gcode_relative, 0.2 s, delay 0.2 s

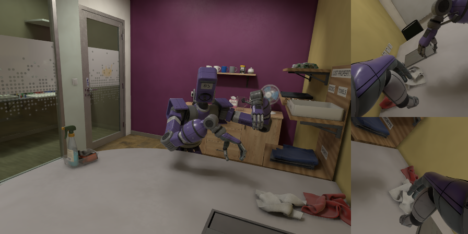R 634 -81 179, 28 1 -96, 42 90 14, 52, tips 15 13 124, 21 80 125, 4 80 125, -13 81 122. L 498 151 292, 15 -9 -98, -83 52 -18, 46, tips 15 -16 124, 21 -78 125, 4 -77 126, -13 -78 121. Base. Camera 1467 -747 617, -91 36 -22, 36 93 4

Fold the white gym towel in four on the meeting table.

T1 G91 G1 X14.5 Y19.0 Z-23.9 A0.1 B-1.6 C0.1 S51.3
T2 G91 G1 X0.0 Y0.0 Z0.0 A0.0 B0.0 C0.0 S46.5
